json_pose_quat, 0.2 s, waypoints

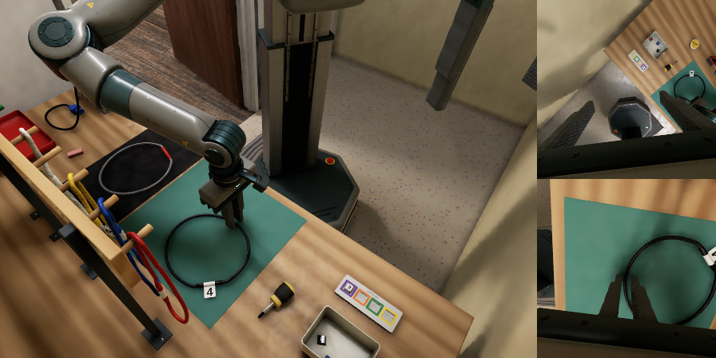R 489 -362 24, -1 0 -100, 56 -83 0, 18. L 695 -54 480, 0 0 -100, 0 -100 0, 128. Camera 960 -403 724, -62 17 -76, 28 96 -1
{"right": {"position": [0.489, -0.362, 0.024], "rotation": [0.000, -0.956, -0.294, 0.005], "gripper": 0.018}, "left": {"position": [0.695, -0.054, 0.480], "rotation": [0.001, -1.000, -0.001, 0.001], "gripper": 0.128}}

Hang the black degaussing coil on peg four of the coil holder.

{"right": {"position": [0.489, -0.362, 0.012], "rotation": [-0.001, -0.956, -0.294, 0.004], "gripper": 0.026}, "left": {"rotation": [0.000, -1.000, -0.001, 0.000]}}
